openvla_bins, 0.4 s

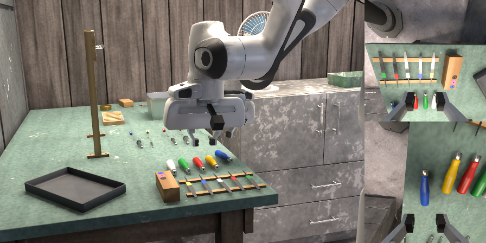R 127 39 1275, -6 98 20, -91 2 -42, 33. L 54 48 1009, -2 98 21, -97 4 -24, 32. Camera 424, -3 -97 -24

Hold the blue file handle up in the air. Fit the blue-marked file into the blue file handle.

128 128 128 128 128 128 105 133 162 160 128 135 131 92
